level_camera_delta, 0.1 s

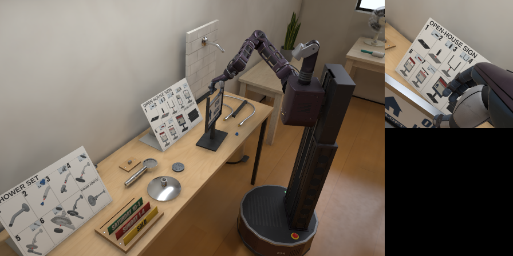R 151 844 1534, -10 97 -23, -93 -1 37, 28, tips 12 19 105, 18 60 106, 4 60 106, -11 60 102, -23 62 91. Base. Camera 1161, 2 58 82, 100 -3 0

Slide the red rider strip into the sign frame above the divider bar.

R470491499495510502501t500499500i500500500m500499500r500499500l500500500
